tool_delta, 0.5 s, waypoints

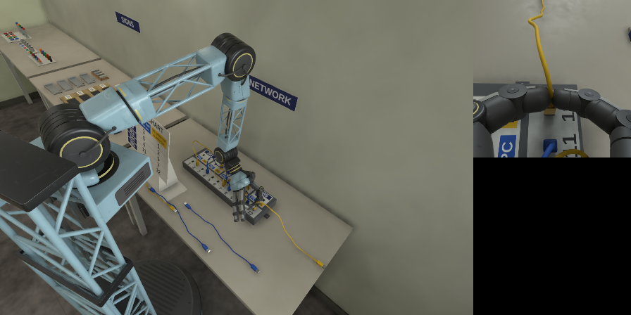R 147 964 707, 53 61 -58, -72 -3 -69, 0, tips 0 -13 157, 30 105 171, 0 9 159, -30 105 172. Base. Camera 1050, 4 69 73, 100 -6 0

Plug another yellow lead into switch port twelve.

R489500509t500511494i500490505m500483490r500494503
